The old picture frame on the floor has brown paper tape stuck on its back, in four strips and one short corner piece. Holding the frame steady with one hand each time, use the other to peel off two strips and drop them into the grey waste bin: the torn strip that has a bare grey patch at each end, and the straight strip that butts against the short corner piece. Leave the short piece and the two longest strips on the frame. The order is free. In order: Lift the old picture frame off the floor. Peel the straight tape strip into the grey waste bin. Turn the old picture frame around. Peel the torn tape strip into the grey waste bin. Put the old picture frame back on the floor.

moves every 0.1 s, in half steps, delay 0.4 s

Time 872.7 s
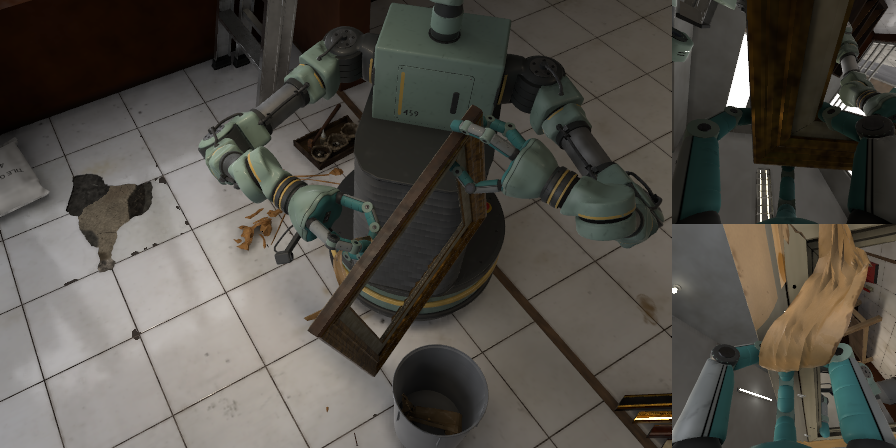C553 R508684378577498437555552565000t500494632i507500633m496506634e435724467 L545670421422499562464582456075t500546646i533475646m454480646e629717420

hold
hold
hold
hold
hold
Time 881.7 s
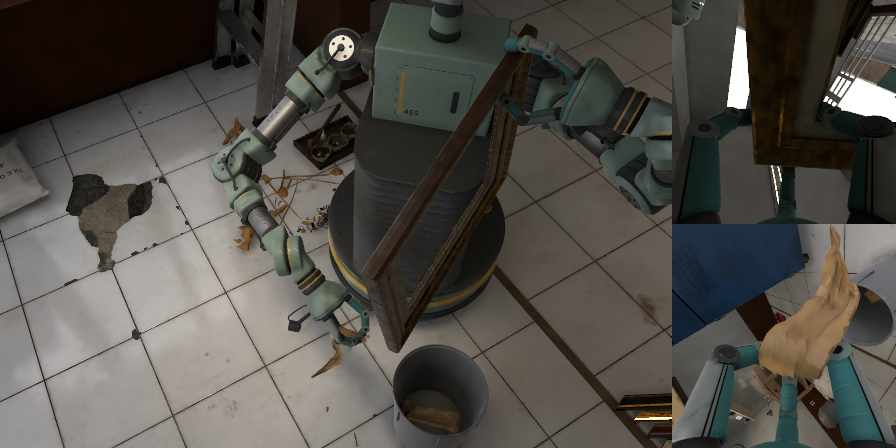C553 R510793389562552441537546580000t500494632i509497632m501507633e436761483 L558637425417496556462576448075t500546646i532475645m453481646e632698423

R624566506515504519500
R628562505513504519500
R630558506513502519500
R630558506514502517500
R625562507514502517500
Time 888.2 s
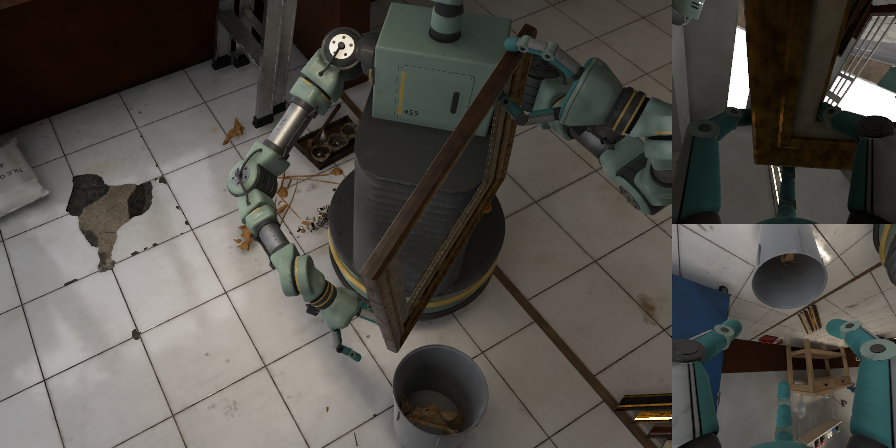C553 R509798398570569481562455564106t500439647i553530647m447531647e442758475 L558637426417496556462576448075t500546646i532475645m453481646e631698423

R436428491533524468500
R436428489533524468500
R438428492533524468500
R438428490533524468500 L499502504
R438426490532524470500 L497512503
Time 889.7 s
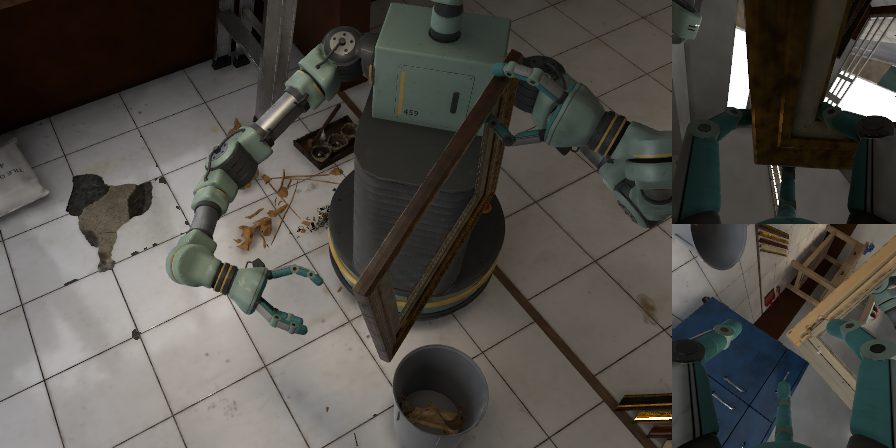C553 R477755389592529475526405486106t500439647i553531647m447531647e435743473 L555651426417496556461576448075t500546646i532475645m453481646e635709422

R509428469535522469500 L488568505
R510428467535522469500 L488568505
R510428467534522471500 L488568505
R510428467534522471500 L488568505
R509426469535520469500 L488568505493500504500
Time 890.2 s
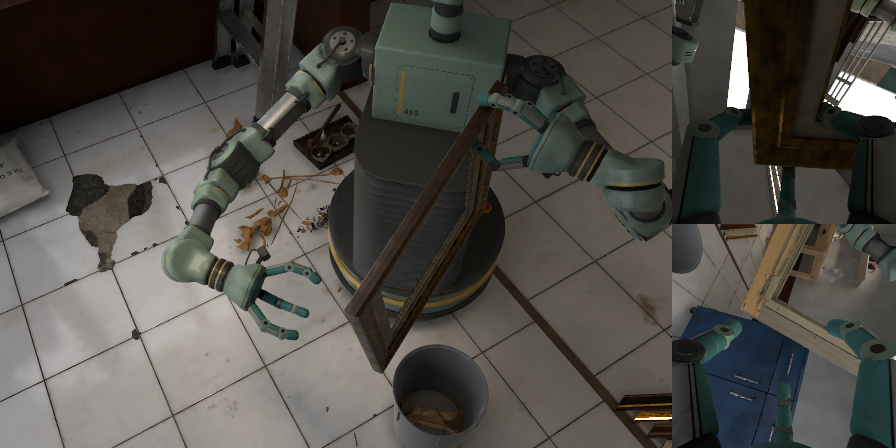C553 R478741382593517467502408460106t500439647i553531647m447531647e436741471 L553665426417495556461576448075t500546646i532475645m453481646e638720423

R509426469536520469500 L488568505
R511426470536522469500 L488568505
R511428470534522471500 L488566505
R508434473531520472500 L490560505
R507442477527516475500 L490550505
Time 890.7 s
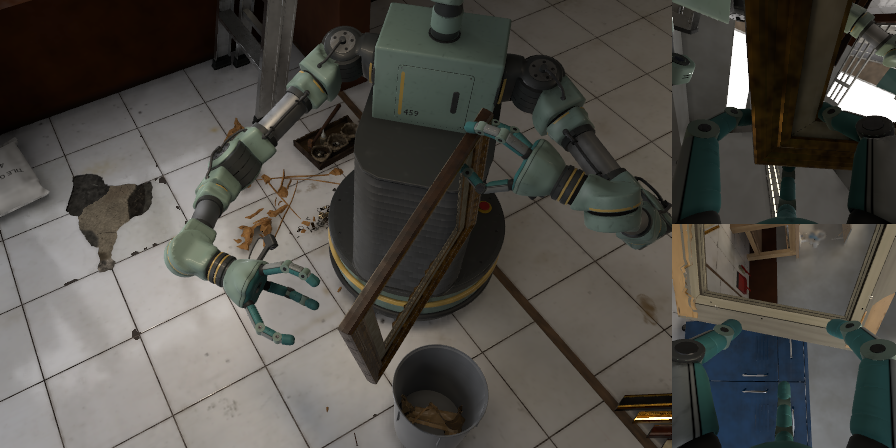C553 R480727375590507456478422441106t500439647i553531647m447531647e437739469 L550680427417496556461575447075t500546646i532475645m453481646e640730425

R505454483520514481500 L493538504e496534507
R506464487515510486500 L494528505
L496516505
R501486498506504495500
hold
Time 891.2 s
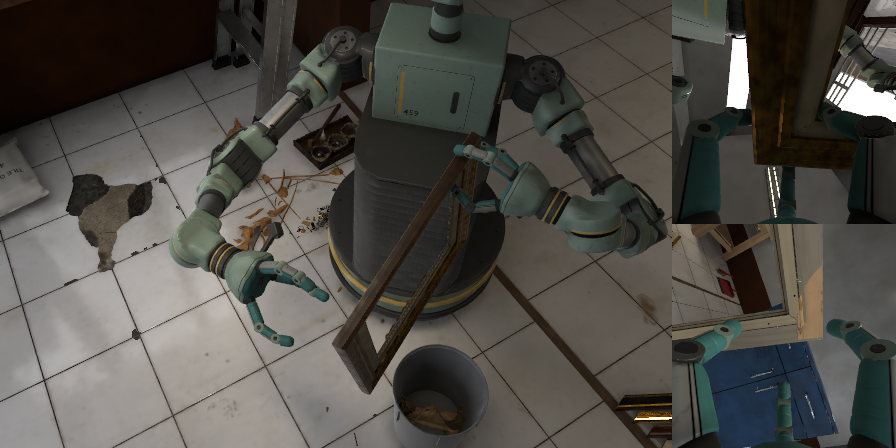C553 R481715369584502446457442431106t500439647i553531647m447531647e438736467 L548692427417496556461575447075t500546646i532475645m453481646e641738428

hold
R501498502
hold
hold
hold
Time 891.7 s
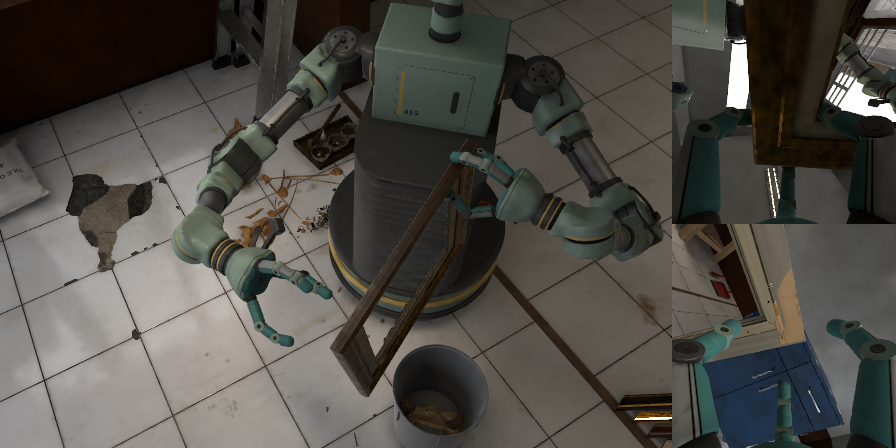C553 R481712368583501444453447430106t500439647i553531647m447531647e438735467 L548695427417496556461575447075t500546646i532475645m453481646e641740428

R503498505 L502494501
R503500505
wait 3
R514500494
R527502485
R539506476501498498500
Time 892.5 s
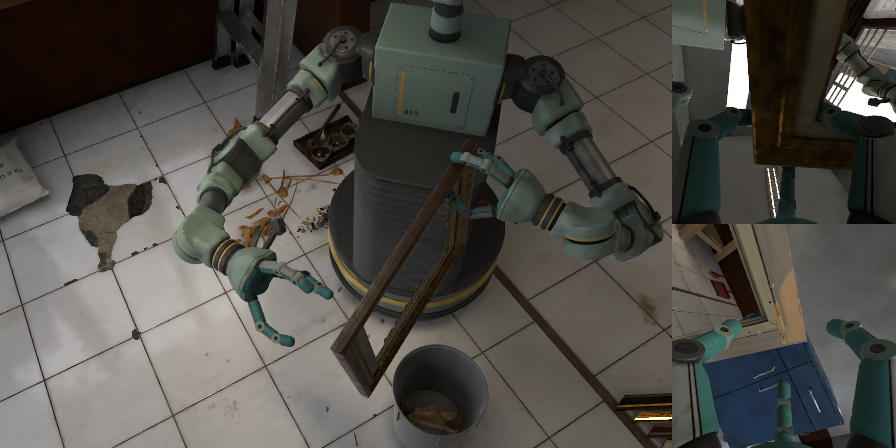C553 R482713368583501444453447430106t500439647i553531647m447531647e438736467 L548695427417496556461575447075t500546646i532475645m453481646e641740428

R546506472
R554504466
R564500461
R565498459
R559496464t500502500i498499500m502499500
R545498474t500507500i493496500m507496500
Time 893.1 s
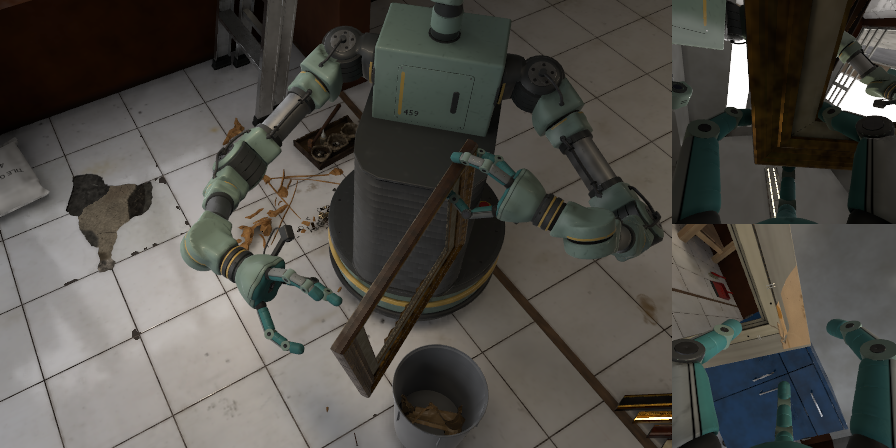C553 R487714364583500444453448429106t500439647i553531647m447531647e443736463 L548695427417496556461575447075t500546646i532475645m453481646e641740428

R530498484t500502500i498499500m502499500
Rt500508500i492495500m508495500
Rt500498500i502501500m498501500
hold
Rt500499500i497498500m503498500
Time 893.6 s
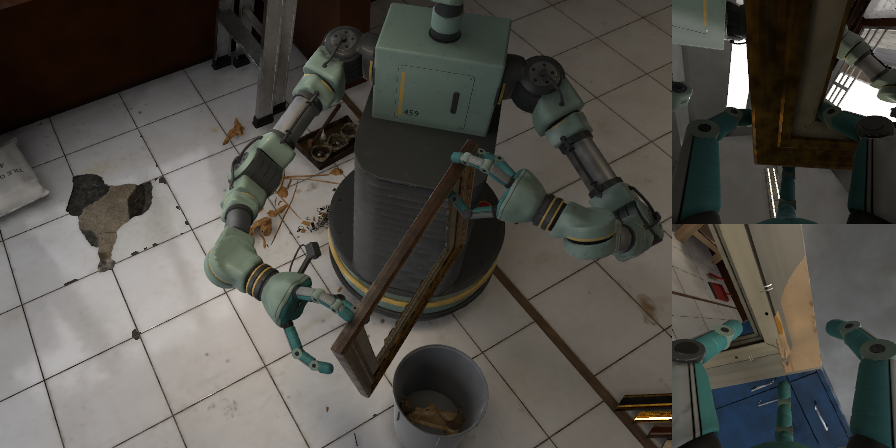C553 R499715356583500445453448429098t500443647i549529647m450529647e452733457 L548695427417496556460575447075t500546646i532475645m453481646e641740428

Rt500510500i490494500m510494500
Rt500512500
R501496504t500511500i491495500m509495500
Rt500496500i502501500m504498500
Rt500512498i484490496m516491496
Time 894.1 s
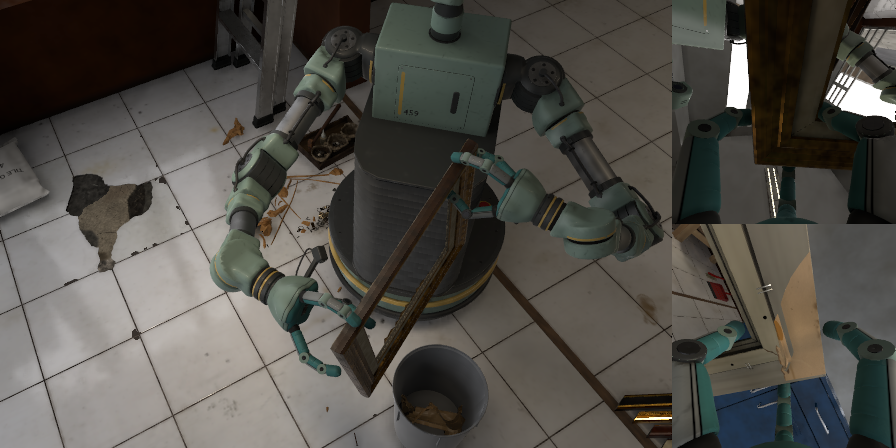C553 R500715355583500444453448429095t500444647i547527647m453527647e453733456 L548695427417496556461575447075t500546646i532475645m453481646e641740428

Rt500526493i467481488m532481488
R501496504500500500500t500539488i455474479m543475479
Ri458475480
Rt500535489
Rm542475479
hold
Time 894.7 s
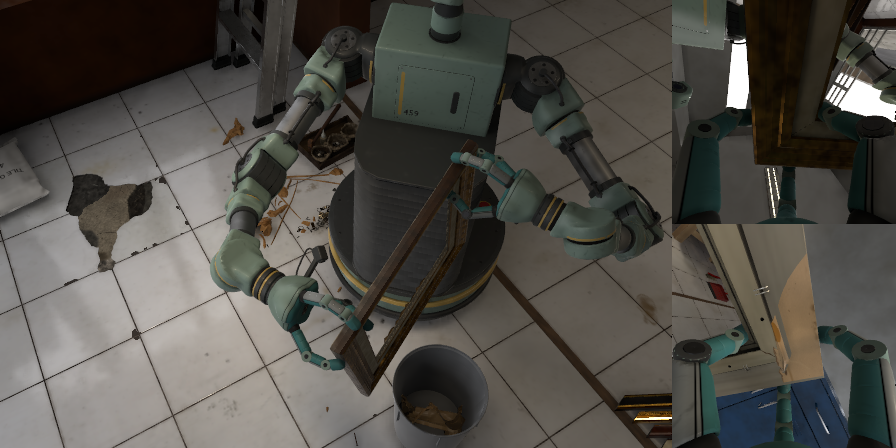C553 R500714355583500444452448429076t500453646i539523646m461522646e452733456 L548695427417496556461575447075t500546646i532475645m453481646e641740428

hold
R499498504505498497500 L501494504500498500500
R499498504510498495500 L501496504508498494500i462527478m550521479
R499496504513498491500 L501496504513500491500t500471492i471521487m541517487
R499494504516498490500 L501498504514500489500t500489499i492508498m521505497
R499492504513500491500 Lt500510501i515495501m496494500
R499492504511500493500i455479480m537474481 L501498502506500494500t500516500i519493500m491490500
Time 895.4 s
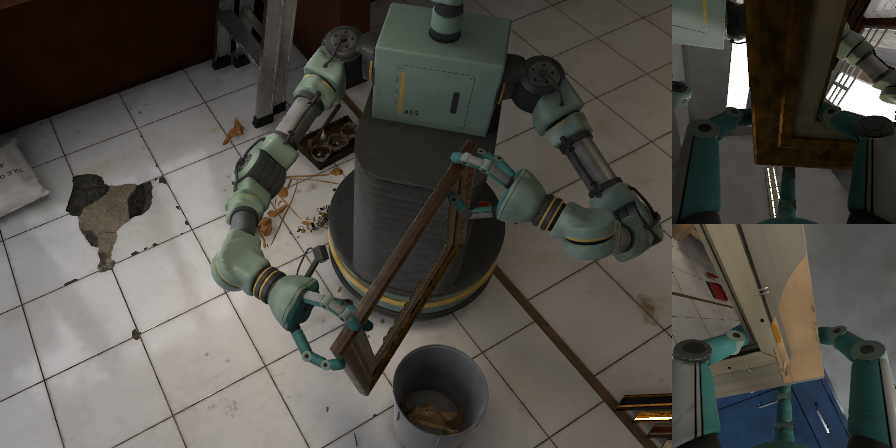C553 R500715355583500444452449429075t500453646i539523646m462523646e452733456 L548695427417495555461576448075t500546646i532475645m453481646e641740428

Ri453481479m535472481 Lt500517500i520491500m488489500
R501492504m533470481 L499498502t500505500i506498500m498496500
Ri451483479 Lt500504500i504498500m496498500
Ri450483479m532469481 Lt500501500m498500500
Lt500501500m497499500
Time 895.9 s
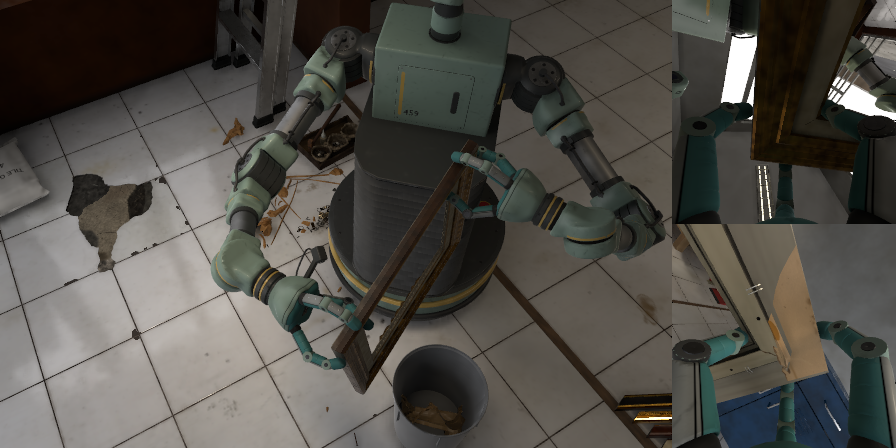C553 R500715355583501444450456426075t500453646i544519646m467525646e452733456 L548694427417495555464581453097t500558647i547472647m451473647e642739429

Ri449483478m532468481
hold
Ri449483478m532467481
hold
hold
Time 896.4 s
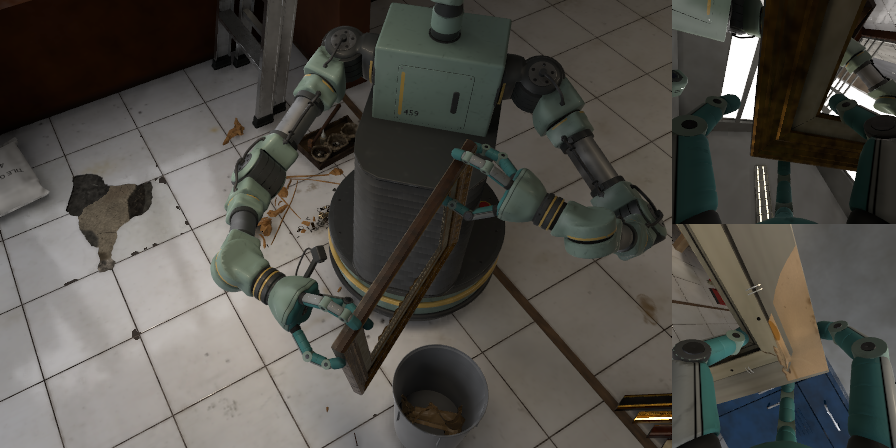C553 R500715355583501444450455426075t500453646i544520646m467525646e452733456 L548695427417495555465581454110t500563647i554469647m446469647e642739428

Ri450484478m532466480
L501498502
L509498497
L520498489
L539498476
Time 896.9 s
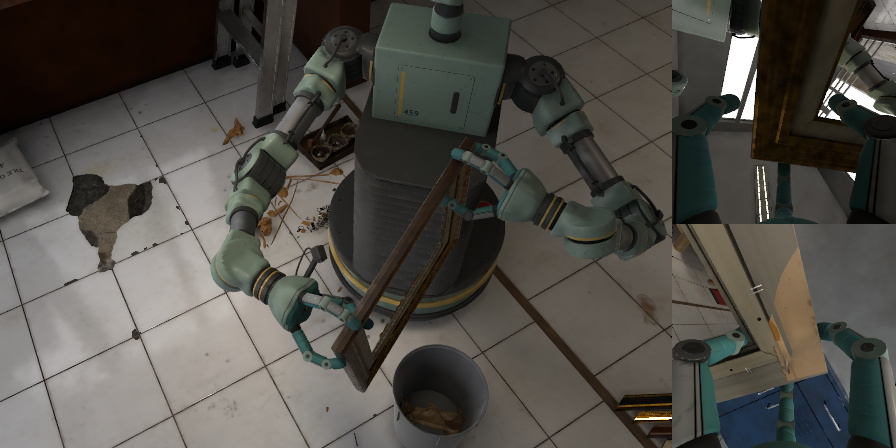C553 R500715355583501444450455426075t500453646i542520646m465524646e452733456 L548695427417496555465581454110t500563647i554469647m446469647e642739428

L557498465
Ri451485478m533466479 L577496452
L590496444
L591496442
L583498446
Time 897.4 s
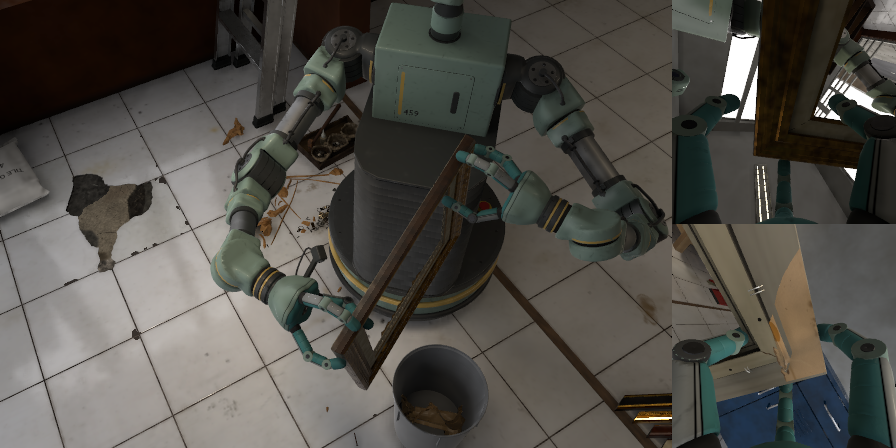C553 R500715355583501444450455426075t500453646i541521646m464523646e452733456 L552695424417496555465582454110t500563647i554469647m446469647e644738430

L565498459
L545498474
L525496487
hold
hold
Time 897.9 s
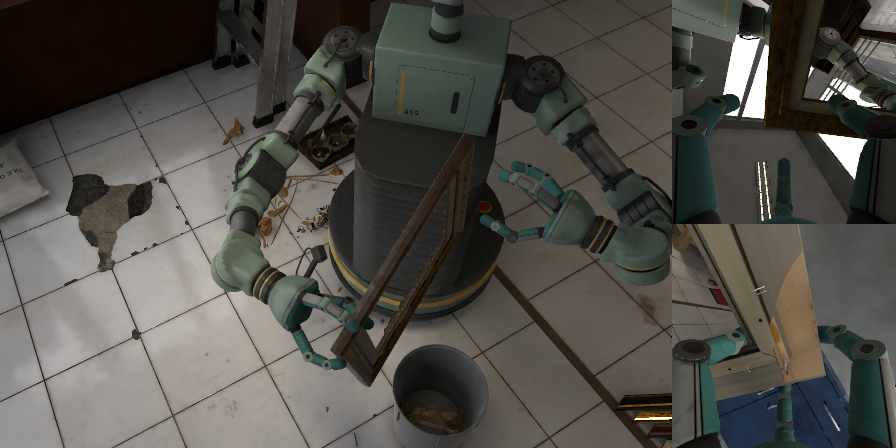C553 R500715355583501444450455426074t500453646i539522646m462522646e452733456 L569695413417495555465581454110t500563647i554469647m446469647e649734431

hold
hold
Ri453484479m535466479
R499494504
R496492505 L496498505
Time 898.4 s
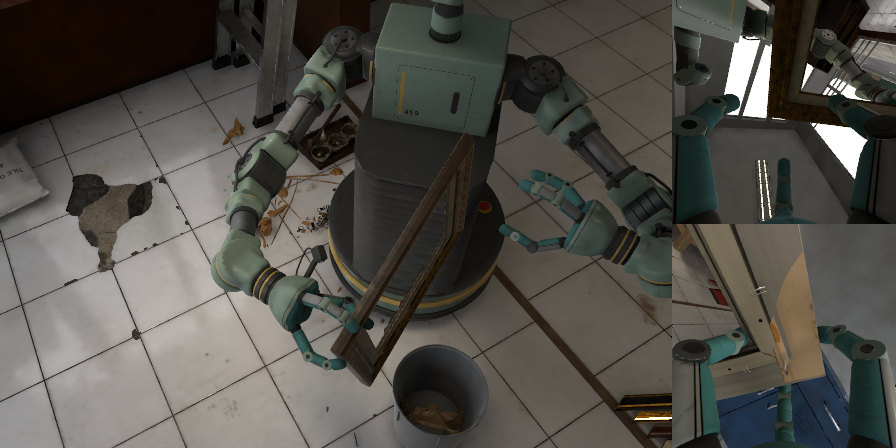C553 R500715355583501444450455426074t500453646i539522646m462522646e452733456 L573695410417495555465581454110t500563647i554469647m446469647e650733432

hold
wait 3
R496496505503498497500
R495496509498496499500
R490498514493494504500
R486500519485492508500
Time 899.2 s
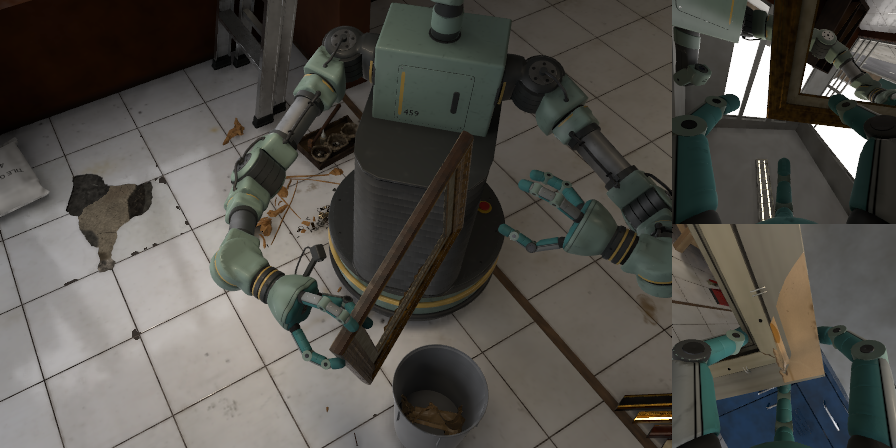C553 R500714355583501444450455426074t500453646i539523646m462522646e452733457 L573695410417495555465581454110t500563647i554469647m446469647e650733432

R480502523480490511500
R479504527473486515500i455483480m537467478
R478506531470486516500
R477504533468484517500
R476506532468484517500
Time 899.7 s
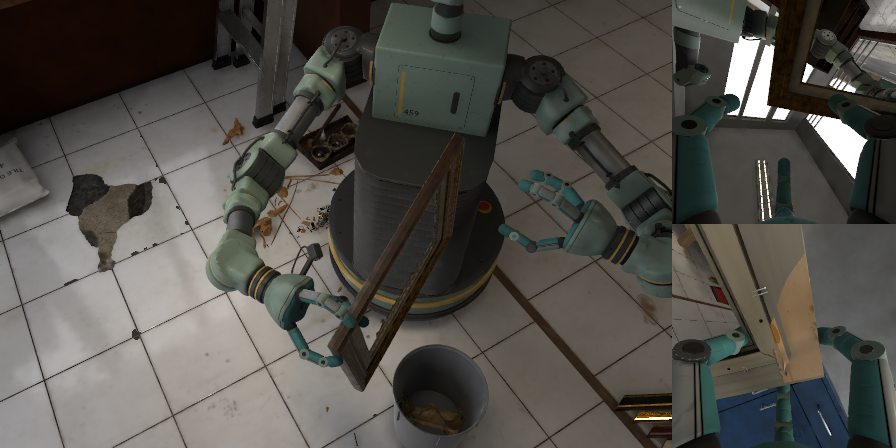C553 R498715358585500447456445429074t500453646i538523646m461521646e451733457 L573695410417495555465581454110t500563647i554469647m446469647e650733432

R476506532468484517500
R475508534469484518500i457482480m538468478
R474512538469482518500
R473516542469480518500
R471522548468478517500
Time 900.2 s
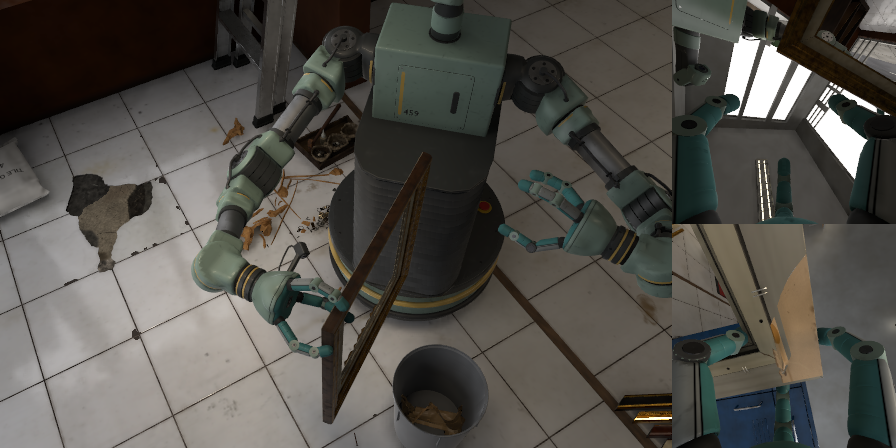C553 R494717363590500457472424442074t500453646i537523646m460521646e450732458 L573695410417496555465581454110t500563647i554469647m446469647e650733432

R472526552468476515500i458481480m539470478
R471528554470476516500
R471532556470474516500
R471532560470474516500t500535490i460480481m541471479
R470536564470472516500
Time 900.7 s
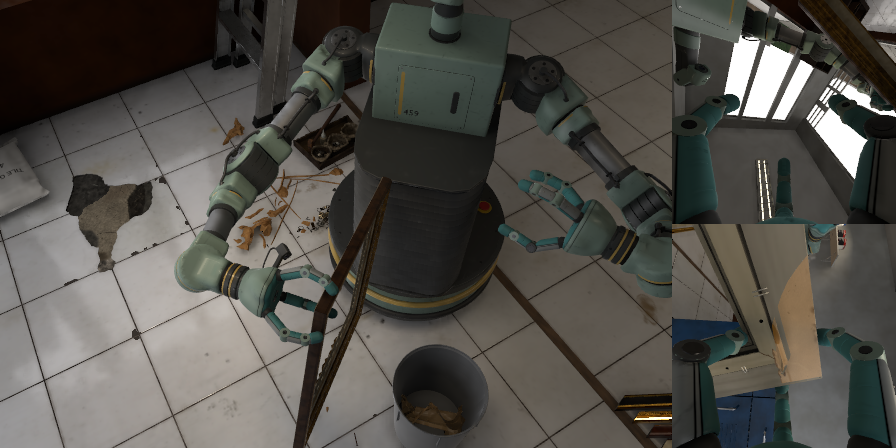C553 R488722371595503469490409461074t500453646i536523646m459520646e448729458 L573695410417496555465581454110t500563647i554469647m446469647e650733432

R471542569472470517500m542473479
R470554577474468517500
R472562586476464516500i461479481
R474572592481462515500
R475580597485462514500i462478481m542474479
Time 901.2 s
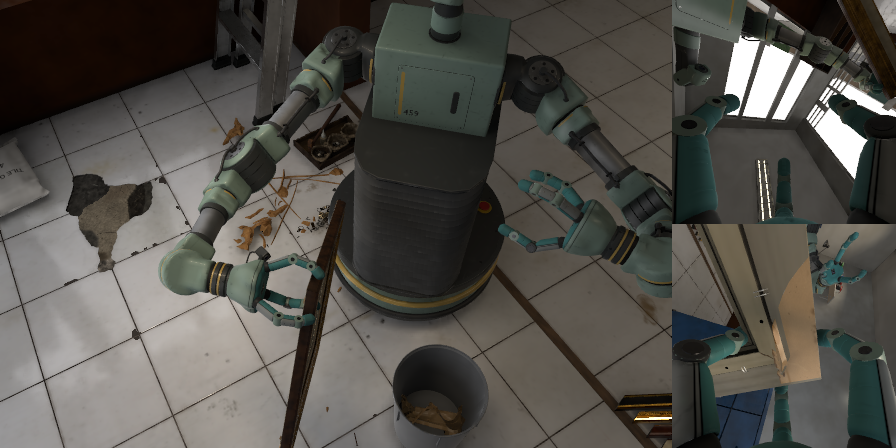C553 R482730383599509485506402482075t500453646i535524646m458519646e447726458 L573695410417496555465581454110t500563647i554469647m446469647e650733432

R479584598490462514500
R481588599492460514500
R484590595492460514500i462477482m543474478
R487590592491460516500
R489592591490458518500
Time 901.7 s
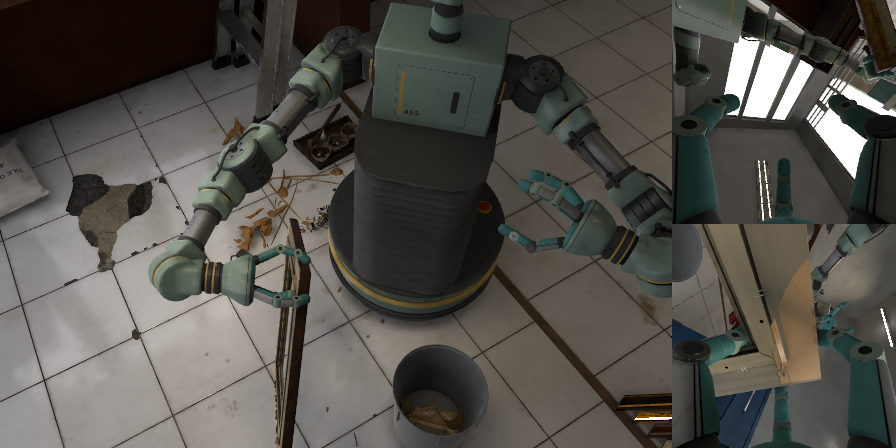C553 R476745399598518507518402499075t500452646i536523646m459519646e444729461 L573695410417496555465581454110t500563647i554469647m446469647e650733432

R492596589490456518500i463477482m544475479
R493598586490456518500
R497600580490456518500
R497600579488458519500i463476482m544476479
R498600575488458519500
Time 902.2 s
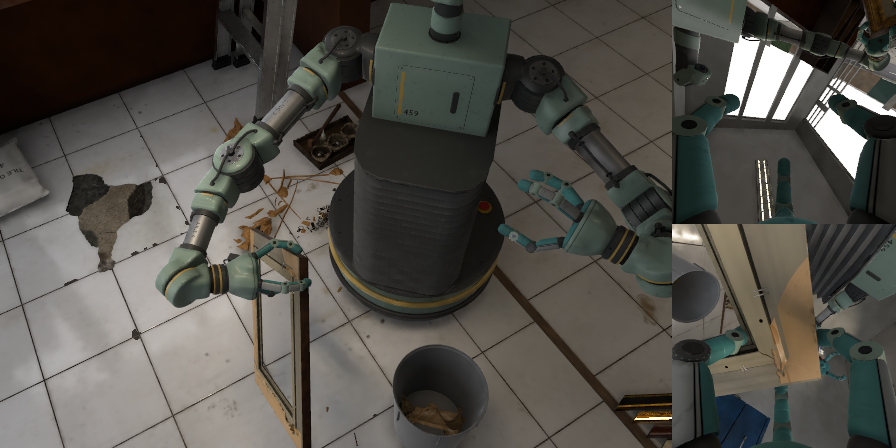C553 R472765418590528532526404510075t500452646i536523646m459519646e440734465 L573695410417496555465581454110t500563647i554469647m446469647e650733432

R497592564488462519500
R498580554490466518500
R500562540492474514500
R501546530492480512500i463475482m544477479
R501526519
